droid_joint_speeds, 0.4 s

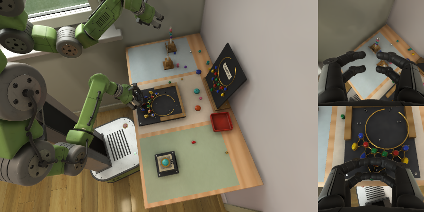R joints -56 -43 41 96 119 99 -50, 338 -41 31, 54 -12 -84, -23 -97 -1, 0, tips 18 -7 130, 18 5 130, -18 5 127, -18 -7 128. L joints -11 -27 78 73 115 120 -93, 541 210 251, 47 33 -82, 57 -82 0, 22, tips 18 19 130, 18 -19 131, -18 -19 131, -18 19 131. Torso joints 760. Base. Camera 314 -494 804, 11 44 -89, 91 -40 -8

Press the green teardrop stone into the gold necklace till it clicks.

[-0.01, -0.02, 0.03, 0.02, -0.02, 0.04, -0.02, 1.00, 0.000, -0.013, 0.011, 0.000, 0.020, 0.013, 0.000, 0.021, 0.012, 0.000, -0.022, 0.012, 0.00, 0.00, 0.00, 0.00, 0.00, 0.00, 0.00, 0.83, 0.000, 0.000, 0.000, 0.000, 0.000, 0.000, 0.000, 0.000, 0.000, 0.000, 0.000, 0.000, -0.001, 0.000, 0.000, 0.000]
